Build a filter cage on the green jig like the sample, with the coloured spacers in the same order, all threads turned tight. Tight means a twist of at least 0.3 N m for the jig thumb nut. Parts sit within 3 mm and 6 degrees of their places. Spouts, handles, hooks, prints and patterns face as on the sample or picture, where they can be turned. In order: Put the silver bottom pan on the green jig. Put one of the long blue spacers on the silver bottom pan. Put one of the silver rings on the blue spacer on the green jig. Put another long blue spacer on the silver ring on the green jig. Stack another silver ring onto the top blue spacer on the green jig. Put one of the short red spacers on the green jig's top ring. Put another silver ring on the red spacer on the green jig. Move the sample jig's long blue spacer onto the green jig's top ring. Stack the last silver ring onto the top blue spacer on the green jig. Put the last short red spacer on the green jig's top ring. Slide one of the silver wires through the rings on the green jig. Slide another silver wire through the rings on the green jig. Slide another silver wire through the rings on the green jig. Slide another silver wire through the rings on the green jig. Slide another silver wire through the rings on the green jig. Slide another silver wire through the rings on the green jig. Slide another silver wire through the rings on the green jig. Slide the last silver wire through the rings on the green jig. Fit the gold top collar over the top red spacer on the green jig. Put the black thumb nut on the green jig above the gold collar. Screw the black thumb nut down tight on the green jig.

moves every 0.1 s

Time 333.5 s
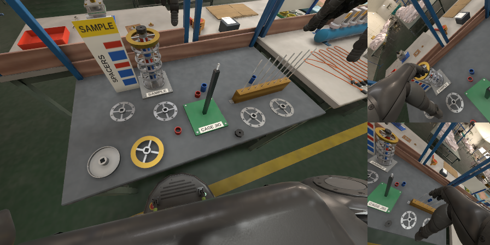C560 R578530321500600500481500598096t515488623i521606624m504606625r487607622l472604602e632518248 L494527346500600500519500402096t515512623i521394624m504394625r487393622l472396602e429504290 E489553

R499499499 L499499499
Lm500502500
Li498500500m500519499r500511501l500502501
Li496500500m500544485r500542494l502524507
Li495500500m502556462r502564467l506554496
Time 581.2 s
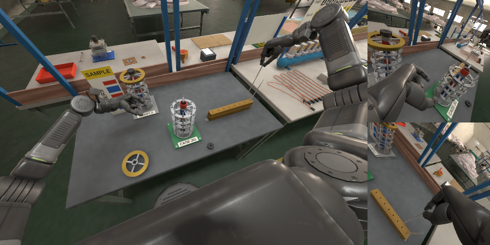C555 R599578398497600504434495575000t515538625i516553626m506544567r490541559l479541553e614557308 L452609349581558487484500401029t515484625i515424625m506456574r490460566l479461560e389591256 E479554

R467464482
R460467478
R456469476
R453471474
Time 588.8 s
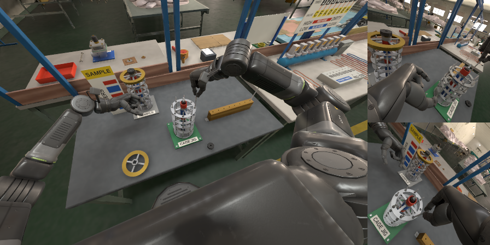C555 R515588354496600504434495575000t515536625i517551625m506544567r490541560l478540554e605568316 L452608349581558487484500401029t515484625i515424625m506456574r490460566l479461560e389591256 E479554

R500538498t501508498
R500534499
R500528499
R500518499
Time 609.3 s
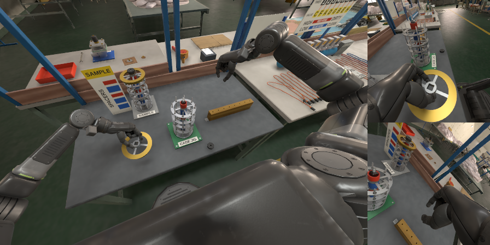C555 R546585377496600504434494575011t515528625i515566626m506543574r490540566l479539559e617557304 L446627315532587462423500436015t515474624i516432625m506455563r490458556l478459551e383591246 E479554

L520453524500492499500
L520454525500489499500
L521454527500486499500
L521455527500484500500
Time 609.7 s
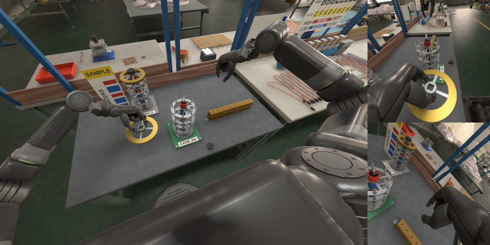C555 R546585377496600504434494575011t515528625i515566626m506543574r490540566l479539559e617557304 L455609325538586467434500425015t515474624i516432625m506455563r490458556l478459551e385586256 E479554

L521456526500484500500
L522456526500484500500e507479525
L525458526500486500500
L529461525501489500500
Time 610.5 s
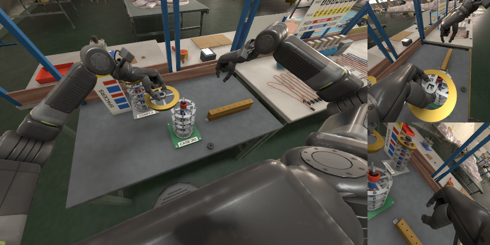C555 R546585377496600504434495575011t515528625i515566626m506543574r490540566l479539559e617557304 L481582346544586477454499411015t515474624i516432625m506455563r490458556l478459551e399572279 E479554

L542486519501499499500
L538497516501498499500
L533507513501498500500
L527514510501497500500
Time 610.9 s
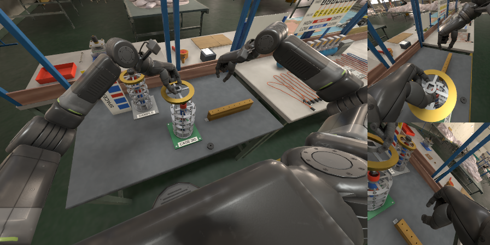C555 R545585377496600504434494575011t515528625i515566626m506543574r490540566l479539559e617557304 L495582353545587478456500410015t515474624i516432625m506455563r490458556l478459551e411569288 E479554

L519515506
L511512502e507503503
L504506500500499500500
hold
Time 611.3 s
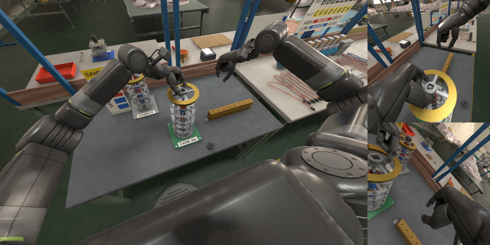C555 R545585377496600504434494575011t515528625i515566626m506543574r490540566l479539559e617557304 L499586354546586479458500409015t515474624i516432625m506455563r490458556l478459551e414570289 E479554

hold
hold
R500499499
hold
hold
L499498498
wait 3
L499502498500501501500
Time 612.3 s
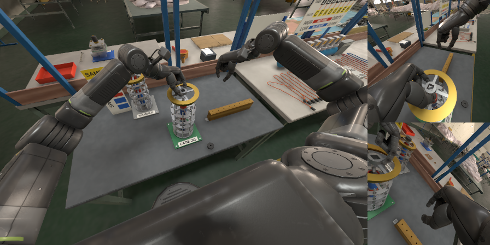C555 R546585377496600504434494575011t515528625i515566626m506543574r490540566l479539559e617557304 L499586354545587479458500409015t515474624i516432625m506455563r490458556l478459551e414570289 E479554

L500506498500501502500
L500511497501502503500
L500514497501502502500
L500515498
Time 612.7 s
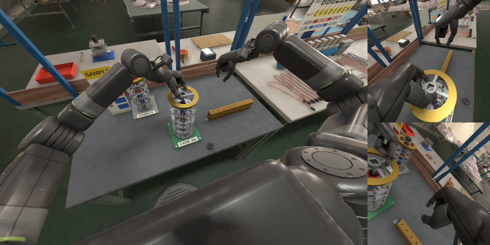C555 R546585377496600504434494575011t515528625i515566626m506543574r490540566l479539559e617557304 L500591354542588478456499410015t515474624i516432625m506455563r490458556l478459551e415571289 E479554

L499514498
L499512498500500501500
L499511498
L500511499
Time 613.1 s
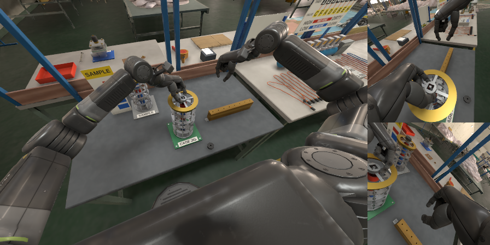C555 R546585377496600504434494575011t515528625i515566626m506543574r490540566l479539559e617557304 L500596354541588478456498410015t515474624i516432625m506455563r490458556l478459551e415574288 E479554

L500511499
L499509499
L499506499
hold
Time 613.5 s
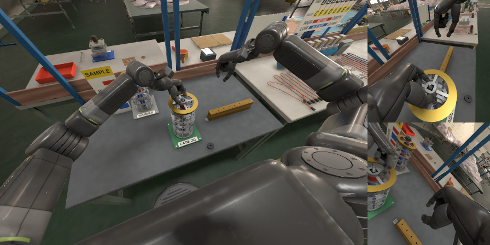C555 R546585377496600504434494575011t515528625i515566626m506543574r490540566l479539559e617557304 L500600354541588478456499410015t515474624i516431625m506455563r490458556l478459551e415576287 E479554

hold
hold
R499503495500498499500t500495500i500504500 Lt501490498i501510498
R498509491500497499500t500490500i500510500 L499498499t500501500i500501500
R498519485500495499500t500485500i500515500 L499497498i500499500
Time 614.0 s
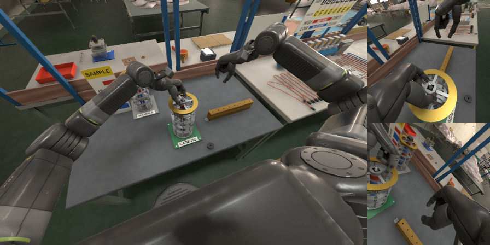C555 R545586376497600504433495574017t515524625i515569626m506543574r490540566l479539559e617557303 L500600354542588478456499410017t515474624i516431625m506455563r490458556l478459551e415576287 E479554

R497527479500492500500t500485500i500514500 Lt500501500i500498500
R497535472500489500500 L499497498t500501500i500498500
R497540469499488499500 L500496499t500503500i500498500
R497544467499488499500 L500495499t500507500i500494500m500501504r500500503l500501502
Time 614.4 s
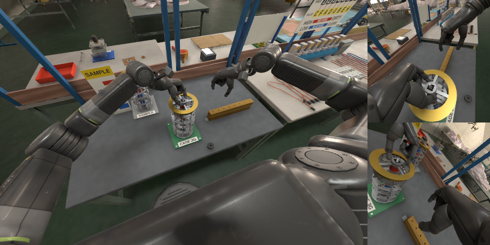C555 R545600366497600503424496565038t515510625i515583626m506543574r490540566l479539559e621555297 L499599354541588478456499410020t515476624i515428625m506455563r490458556l478459551e415576287 E479554

R496544467499488499500 L499493499i500495500m500502507r500501504l500502505
R496544467500487499500 L497486498t500505500i500497500m500502508r500503505
R496543467500487499500 L495477497m500500506r500501505
R496543467499487499500 L486471495500498499500m500499504r500501505l501500502
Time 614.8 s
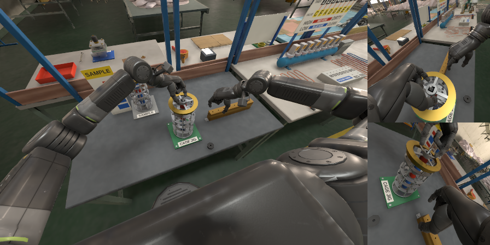C555 R543617354498600502414497551039t515510625i515583626m506543574r490540566l479539559e624553293 L499594353542588478456499410027t515483624i515423625m506457571r490460562l478461556e415574288 E479554

R496543467499487500500 L476470492500496499500m500499503r500499503
R496544467499487500500 L461475488500494499500r500500502l501500502
R496544467500488499500 L452481485500494499500r500500502l500500502e463493480
R496544467500488499500 L445488484500494499500
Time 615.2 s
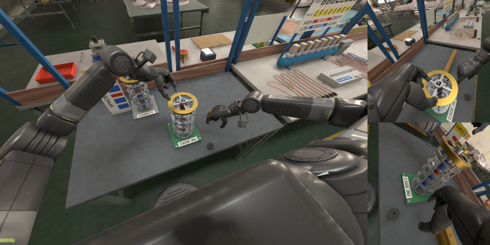C555 R542635341499600501406498535039t515510625i515583626m506543574r490540566l479539559e623556293 L486585350544588481462499407028t515483624i515423625m506456574r490460565l479461558e403571283 E479554

R496543467500488499500 L443493483500495499500
R497540470499489499500 L441498482500495500500l500500501
R497534474499490499500e495515504 L441499482500496500500
R498524482500493499500 L442499483500496500500
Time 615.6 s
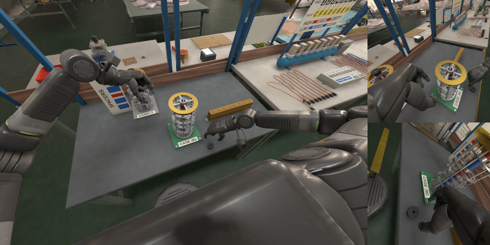C555 R541651330500600500402500521039t515510625i515583626m506543574r490540566l479539559e622563294 L463583344546588485469500405028t515483624i515423625m506456574r490460566l478461559e389572270 E479554

R498514488500495499500 L442499483499496499500
R499506494 L441500483499496499500
L441499482500496499500
L441499482500495500500
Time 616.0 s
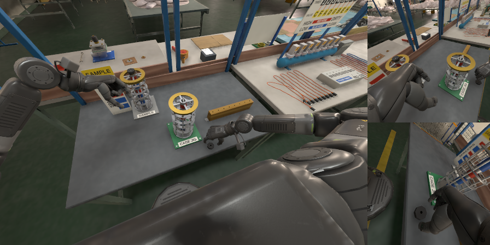C555 R541655327501600500401501516039t515510625i515583626m506543574r490540566l479539559e622565295 L441583338548587487475500403028t515483624i515423625m506456574r490460566l478461560e378572256 E479554

L442499483500495500500e480494462
L447500485500495499500e484493466
L454500487500495499500
L467500490500496500500
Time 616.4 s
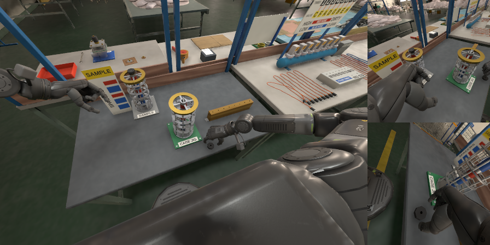C555 R541656327501600500401501516039t515510625i515583626m506543574r490540566l479539559e622565295 L420584332549587491482501402028t515483624i515423625m506456574r490460566l478461560e372570242 E479554

L478499494500497500500
L490499497
hold
hold
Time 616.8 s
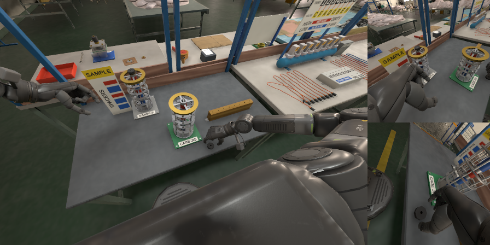C555 R541656327501600500401501516039t515510625i515583626m506543574r490540566l479539559e622565295 L414584330550586493484501401028t515483624i515423625m506456574r490460566l478461560e371570239 E479554

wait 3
R500500500 L500500500
hold
hold
R500499500
L500499500
hold
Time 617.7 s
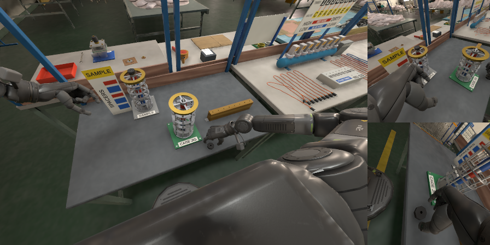C555 R541656327501600500401501516039t515510625i515583626m506543574r490540566l479539559e622565295 L415584331550587493484501401028t515483624i515423625m506456574r490460566l478461560e371570239 E479554

R500502500t500505500i500496500
R499508499
R499513499i500496500
R500515499t500504500i500495500
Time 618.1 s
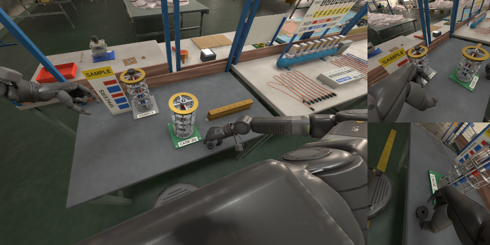C555 R541659327501600500401501516032t515514625i515579626m506543574r490540566l479539559e621567295 L415584331549587493484501401028t515483624i515423625m506456574r490460566l478461560e371570239 E479554

R500514500i500495500
R500512500500500501500t500503500i500494500
R500508500t500504500i500494500
R500504500t500505500i500494500
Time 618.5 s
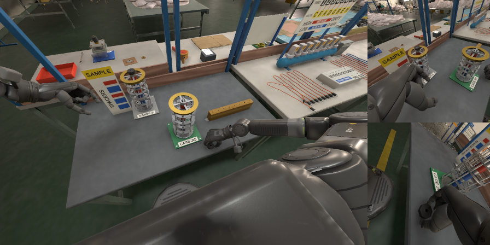C555 R541664327500600500401500516025t515518625i515572626m506543574r490540566l479539559e620570296 L415584331549587493484501401028t515483624i515423625m506456574r490460566l478461560e371570239 E479554

Rt500505500i500494500
R500500500t500506500i500499500
Rt500502499i500496499
Rt500505499i500494499m500500498r500500499l500500499
Rm500500497r500500497l500500498
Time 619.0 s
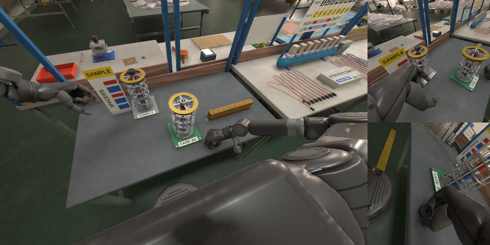C555 R541664327500600500401500516021t515520625i515570626m506543573r490540565l479539559e620570296 L415584331549587493484501401028t515483624i515423625m506456574r490460566l478461560e371570239 E479554

Rt500506499i500493499m500500497l500500497
Rm500500497r500500497
Ri501494499r500501498l500501498
hold
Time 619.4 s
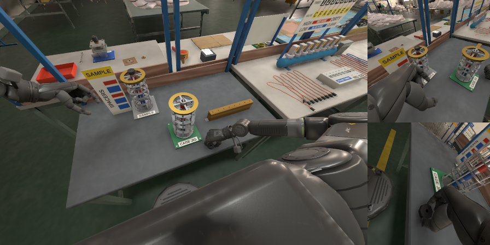C555 R541664327500600500401500516021t515520625i515570626m506543569r490541562l479540556e620570296 L415584331550587493484501401028t515483624i515423625m506456574r490460566l478461560e371570239 E479554

hold
R500496499
R500492499
R499484500
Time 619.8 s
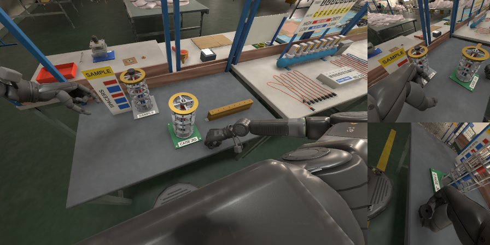C555 R541662327500600500401500516021t515520625i515570626m506543569r490541561l479540555e620570295 L415584331549587493484501401028t515483624i515423625m506456574r490460566l478461560e371570239 E479554

R499476500
R498466501500497500500
R496459502500493500500
R493452504500489500500
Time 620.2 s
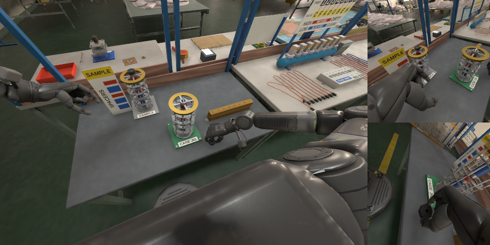C555 R540649328500600500401500510021t515520625i515570626m506543569r490541561l479540555e622563295 L415584331549587493484501401028t515483624i515423625m506456574r490460566l478461560e371570239 E479554

R491448506500485500500
R491446509500483500500
R493446511500482500500
R497447515500481500500
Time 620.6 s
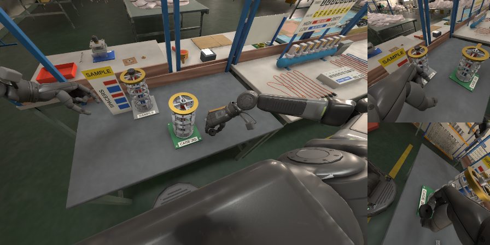C555 R537628332500600501401500487021t515520625i515570626m506543569r490541561l479540555e622559296 L415584331550587493484501401028t515483624i515423625m506456574r490460566l478461560e371570239 E479554

R501448519500481500500
R504449522499481500500
R503450523499482500500
R496454521500484499500
